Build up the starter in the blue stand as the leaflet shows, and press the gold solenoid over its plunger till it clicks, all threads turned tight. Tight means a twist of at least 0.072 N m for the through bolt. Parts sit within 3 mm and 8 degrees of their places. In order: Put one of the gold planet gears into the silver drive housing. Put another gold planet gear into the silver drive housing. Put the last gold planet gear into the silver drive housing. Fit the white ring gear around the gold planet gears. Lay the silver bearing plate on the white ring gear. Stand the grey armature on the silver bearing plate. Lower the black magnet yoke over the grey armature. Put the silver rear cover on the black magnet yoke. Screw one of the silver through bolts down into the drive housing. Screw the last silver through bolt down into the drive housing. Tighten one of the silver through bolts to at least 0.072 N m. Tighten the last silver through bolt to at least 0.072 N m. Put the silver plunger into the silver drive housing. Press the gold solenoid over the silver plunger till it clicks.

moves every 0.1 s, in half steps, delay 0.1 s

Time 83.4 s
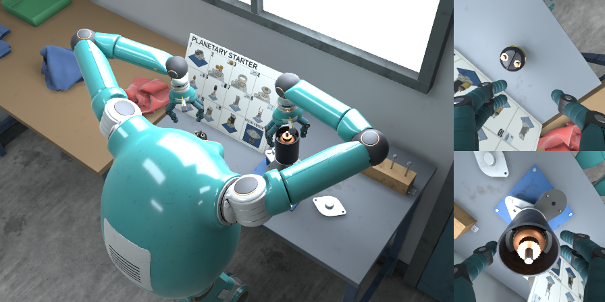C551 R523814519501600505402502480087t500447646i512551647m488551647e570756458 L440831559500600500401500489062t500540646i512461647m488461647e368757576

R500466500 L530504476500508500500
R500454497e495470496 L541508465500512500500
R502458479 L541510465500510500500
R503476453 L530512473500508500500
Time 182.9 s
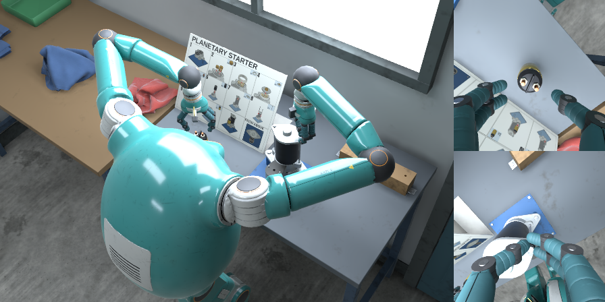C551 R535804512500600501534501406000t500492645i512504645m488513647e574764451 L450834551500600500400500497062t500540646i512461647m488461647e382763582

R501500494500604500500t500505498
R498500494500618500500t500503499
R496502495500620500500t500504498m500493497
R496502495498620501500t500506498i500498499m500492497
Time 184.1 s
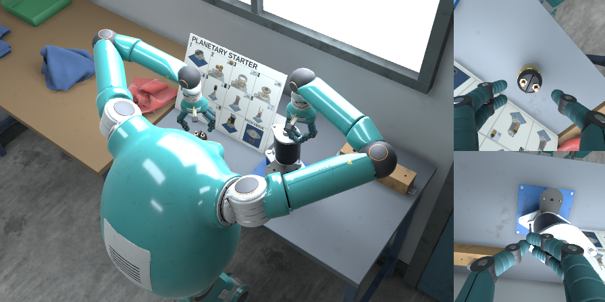C551 R532804510501600500417500556000t500492645i512504645m488511646e573756448 L449834550500600500400500497062t500540646i512461647m488461647e382763582

R496502508500620500500m500497499e496488505
R497502510500620500500t500505498e496488505
R500502510500620500500e497488502
R503504510501620502500e497488502
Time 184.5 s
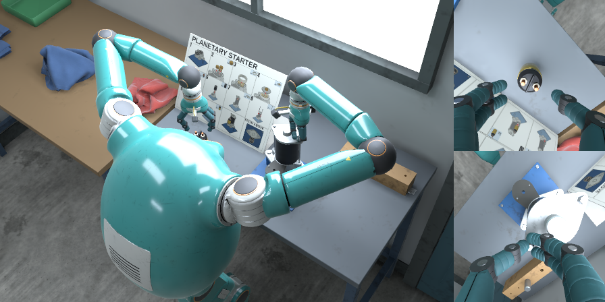C551 R532804511500600500492500600000t500491645i512504645m488509646e572753449 L449834550500600500400500497062t500540646i512461647m488461647e382763582

R503502510500618500500
R504502509500618500500
R506502508500620500500
R508502507502620499500
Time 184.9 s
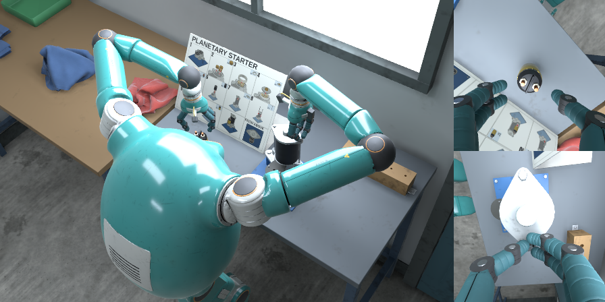C551 R532804513500600500572500570000t500491645i512504645m488509646e572750449 L449834550500600500400500497062t500540646i512461647m488461647e382763582

R508502504502620499500
R510502503500620500500e498484494
R508502501500620500500e497482492
R507502500500620500500
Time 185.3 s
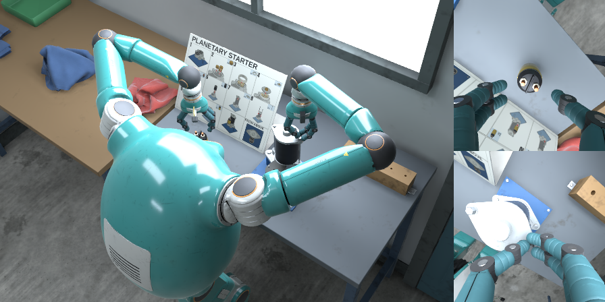C551 R533804513500600500599500489000t500492645i512504645m488510646e571748449 L449834550500600500400500497062t500540646i512461647m488461647e382763582

R507502500500598500500
R504504499500552500500t500503499
hold
hold
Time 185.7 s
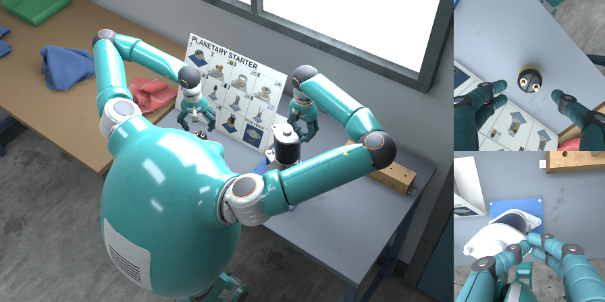C551 R534804513500600501578500437000t500494644i512505645m488510646e571746447 L450834550500600500400500497062t500540646i512461647m488461647e382763582

R500500500500500500500
hold
hold
hold
R500500500500500500500
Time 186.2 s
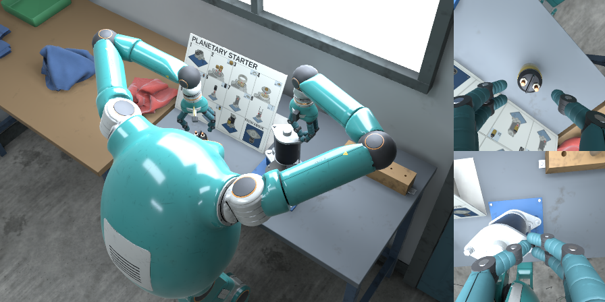C551 R534804513500600501577500437000t500494644i512505645m488510646e571746447 L450834551500600500400500497062t500540646i512461647m488461647e382763582

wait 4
Rt500501499i500501500m500498499
R497502500500498500500t500497500i500504501m500501500
Rt500492501i500508501m500504500
Rt500490502i500509502m500505501
Rt500491502i500507501
Rt500496501
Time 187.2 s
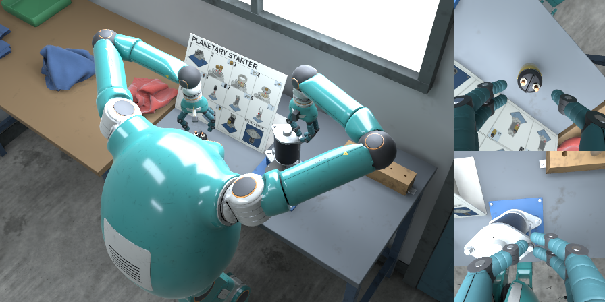C551 R534804513500600501578500437007t500488645i512511646m488513646e571746447 L450834551500600500400500497062t500540646i512461647m488461647e382763582

R498500501500474500500
R497500502500426500500
R497502502500392500500
R496502501500382500500
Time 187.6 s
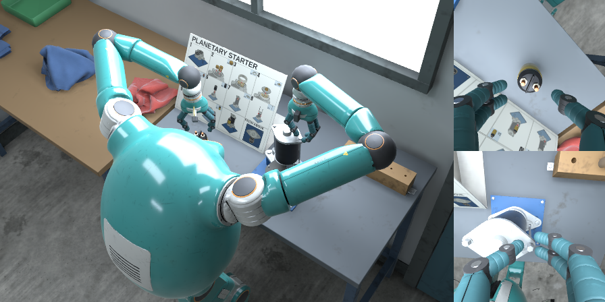C551 R534804513500600501591500458014t500484646i512515647m488515647e571747448 L449834551500600500400500497062t500540646i512461647m488461647e382763582

R494500499500380500500e501508504
R494500499500380500500
R493498498500380500500
R495500496500382500500
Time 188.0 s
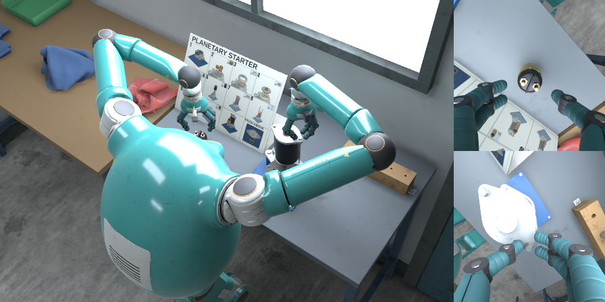C551 R533804513500600501590500544014t500484646i512515647m488515647e572749449 L450834551500600500400500497062t500540646i512461647m488461647e382763582

R496502495500382500500
R498502494500380500500e503510498
R500500493500380500500
R501498494500380500500
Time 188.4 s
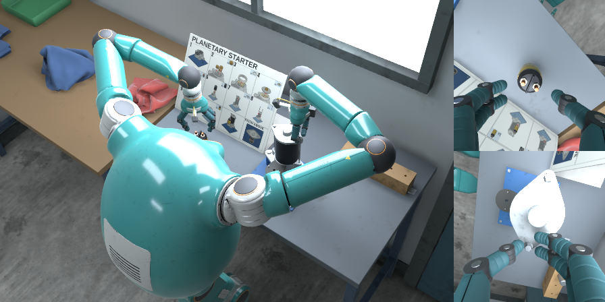C551 R532804512500600500523500597014t500484646i512515647m488515647e572753449 L450834551500600500400500497062t500540646i512461647m488461647e382763582

R502500496500380500500
R504502495500380500500e504510495
R504500495500380500500
R505500496500382500500
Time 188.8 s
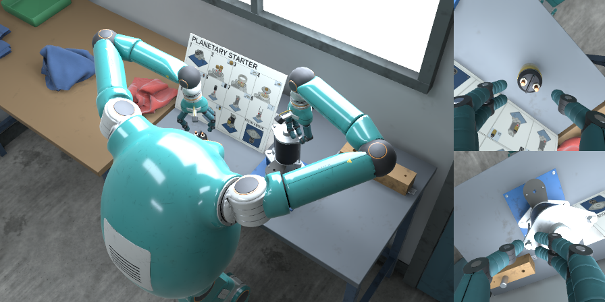C551 R532804511500600501439500579014t500484646i512515647m488515647e573755449 L450834551500600500400500497062t500540646i512461647m488461647e382763582

R504500499500382500500
R506500498500380500500
R506500501500380500500e502508499
R506500501500380500500
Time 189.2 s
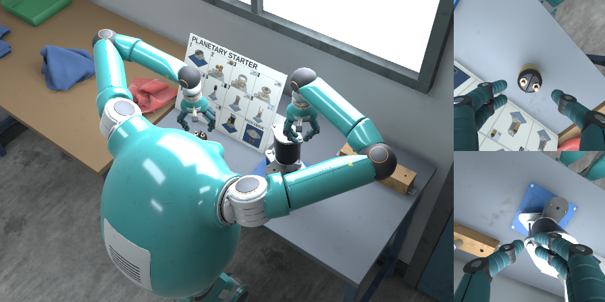C551 R533804511500600501400500503014t500484646i512515647m488515647e574759448 L450834551500600500400500497062t500540646i512461647m488461647e382763582

R504500502500380500500t500506500i500495500m500495500
R505502504500380500500
R505500506502382499500t500506500i500495500m500495500
R504502505502382499500t500506500i500495500m500499500e499508506
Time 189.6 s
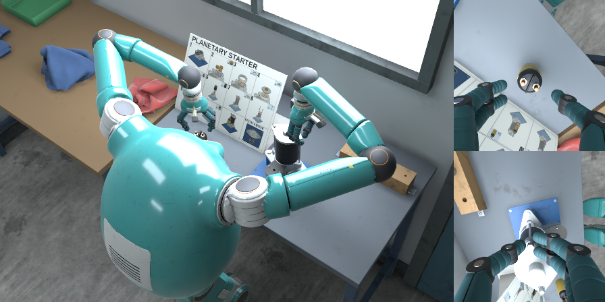C551 R534804511500600500435500424007t500488646i512512647m488512647e574761449 L449834551500600500400500497062t500540646i512461647m488461647e382763582

R502502506500380500500t500506500i500495500
R502502506500380500500t500500499i500495500
R502502503500406500500t500503498i500499499m500495498
R503502500500454500500t500507496i500497498m500492497
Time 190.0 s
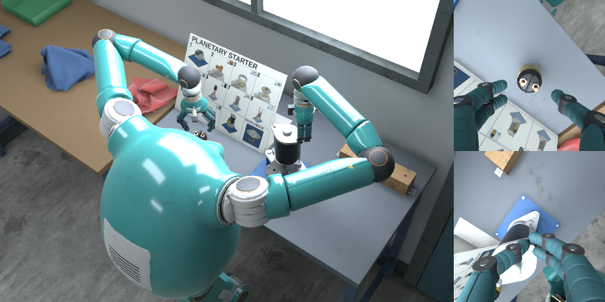C551 R534804512500600501517501401001t500491646i512507647m488512647e574764451 L449834551500600500400500497062t500540646i512461647m488461647e382763582

R502502499500514500500t500511495i500495497m500490496
R500500497500572500500t500511495e500486493
R501500494500608500500t500509496m500490496
R500502493500618500500
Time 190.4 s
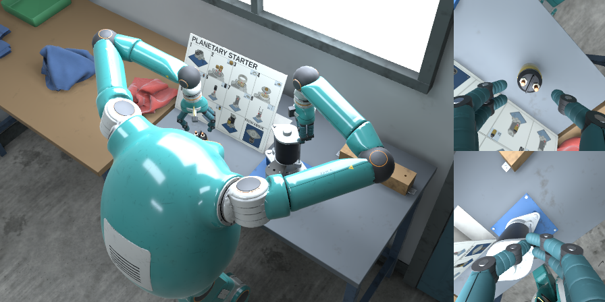C551 R535804512500600501513501401000t500494644i512503645m488511647e574764450 L449834551500600500400500497062t500540646i512461647m488461647e382763582

R498504494500620500500t500502499i500501500m500493498
R496504495498618501500t500501500m500495498
R495504496498618501500e499486498
R493504498500620500500
